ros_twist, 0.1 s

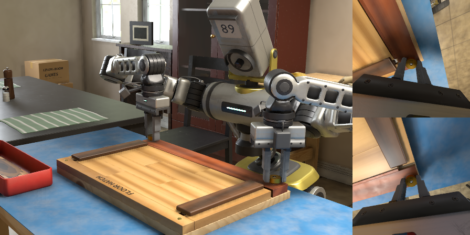R 342 -129 914, 0 0 -100, -17 -99 0, 27. L 372 314 915, 0 0 -100, -76 65 0, 27. Base. Camera 1230 859 1287, -69 -69 -23, -71 71 1

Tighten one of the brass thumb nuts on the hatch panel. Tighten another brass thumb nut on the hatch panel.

right_twist: {linear: {x: 0.006, y: -0.006, z: -0.001}, angular: {x: 0.00, y: 0.00, z: -2.09}}
right_gripper: {position: 0.000}
left_twist: {linear: {x: 0.000, y: 0.000, z: 0.000}, angular: {x: 0.00, y: 0.00, z: -2.06}}
left_gripper: {position: 0.000}
cmd_vel: {linear: {x: 0.000, y: 0.000}, angular: {z: 0.00}}
